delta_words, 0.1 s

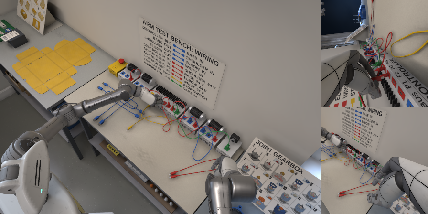R 204 935 399, -32 94 13, 37 0 93, 12, tips 15 31 134, 17 71 135, 7 47 80, -11 43 71. L 5 1151 939, 68 53 51, -60 0 80, 0, tips 18 -41 121, 19 -63 124, 7 -49 68, -11 -46 60. Base. Camera 2058, 0 79 61, 100 0 0

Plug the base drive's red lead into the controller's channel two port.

R right 0 close 1t500500500i500500500m500500500r500499500 L right 13 down 14 away 13 tipaway 2 cw 2 tipright 3t504469484i507531478m500500500r500501501 B500500500
